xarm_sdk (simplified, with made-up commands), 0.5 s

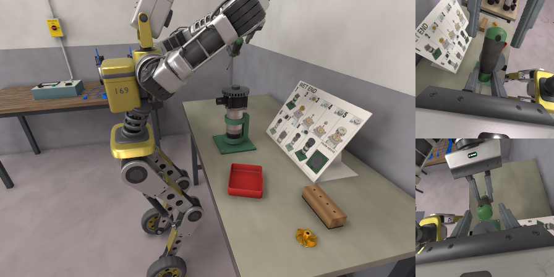R 424 8 457, -1 67 -74, 100 1 0, 60. L 424 61 402, 0 -71 -71, -100 0 0, 26. Base. Camera -27 -910 565, 27 83 -49, 95 -32 -2
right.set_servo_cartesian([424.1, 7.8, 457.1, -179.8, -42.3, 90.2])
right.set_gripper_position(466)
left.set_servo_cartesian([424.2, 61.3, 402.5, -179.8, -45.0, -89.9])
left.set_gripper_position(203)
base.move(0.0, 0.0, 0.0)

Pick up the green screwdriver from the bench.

right.set_servo_cartesian([423.9, 41.1, 420.5, -179.9, -42.4, 90.2])
left.set_servo_cartesian([424.0, 61.3, 402.9, -179.7, -45.0, -90.0])
left.set_gripper_position(10)
base.move(-0.2, 0.0, 0.0)
